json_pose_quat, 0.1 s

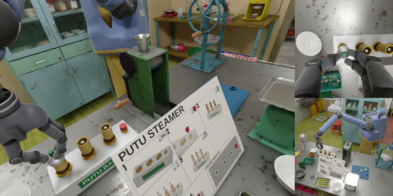R 109 -1110 180, -2 8 -100, 68 73 5, 13, tips 0 -20 176, 15 19 179, -15 13 177. Base. Camera 470 -1295 529, -23 77 -59, 97 20 -11
{"arm": {"position": [0.109, -1.110, 0.180], "rotation": [0.024, -0.366, -0.929, -0.034], "gripper": 0.013, "thumb": [0.000, -0.020, 0.176], "index": [0.015, 0.019, 0.179], "middle": [-0.015, 0.013, 0.177]}, "base": [0.000, 0.000, 0.000]}

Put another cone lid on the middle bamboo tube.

{"arm": {"position": [0.110, -1.110, 0.191], "rotation": [0.023, -0.366, -0.930, -0.034], "gripper": 0.021, "thumb": [0.000, -0.023, 0.176], "index": [0.015, 0.021, 0.178], "middle": [-0.015, 0.020, 0.178]}}
